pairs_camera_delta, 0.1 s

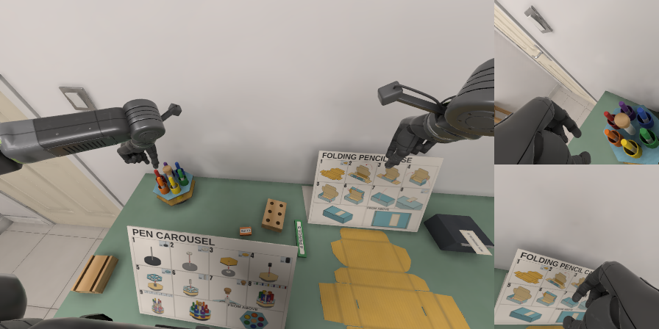R 335 -15 418, 0 69 72, 50 -62 60, 11, tips 15 28 124, 15 66 125, 6 43 74, -10 40 66, -21 39 60. L -308 -5 570, -1 69 72, 88 35 -32, 12, tips 16 -28 124, 15 -65 126, 7 -43 74, -10 -40 66, -22 -39 60. Base. Head 5 46. Camera 692, 0 -69 -72

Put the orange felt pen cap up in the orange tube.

done
